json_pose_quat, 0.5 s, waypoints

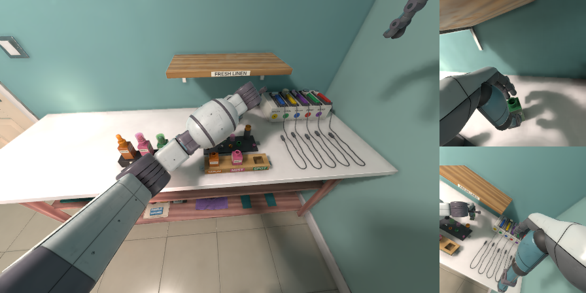R 556 -464 464, 0 0 -100, 100 0 0, 119, tips 21 -14 152, 30 130 154, 6 130 155. L 900 -147 69, 29 -18 -94, -79 -59 -13, 51, tips 21 -22 153, 34 -93 154, 9 -94 154. Base. Head -5 45. Camera 229 -8 514, 70 -7 -71, -10 -100 0
{"right": {"position": [0.556, -0.464, 0.464], "rotation": [0.000, 0.707, 0.707, 0.000], "gripper": 0.119, "thumb": [0.021, -0.014, 0.152], "index": [0.030, 0.130, 0.154], "middle": [0.006, 0.130, 0.155]}, "left": {"position": [0.900, -0.147, 0.069], "rotation": [0.012, 0.876, -0.450, 0.172], "gripper": 0.051, "thumb": [0.021, -0.022, 0.153], "index": [0.034, -0.093, 0.154], "middle": [0.009, -0.094, 0.154]}, "base": [0.000, 0.000, 0.000], "head": [-0.096, 0.789]}

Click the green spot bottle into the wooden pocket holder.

{"right": {"position": [0.556, -0.464, 0.463]}, "left": {"position": [0.900, -0.147, 0.056], "gripper": 0.050, "thumb": [0.021, -0.024, 0.153], "index": [0.034, -0.092, 0.154], "middle": [0.009, -0.092, 0.154]}}
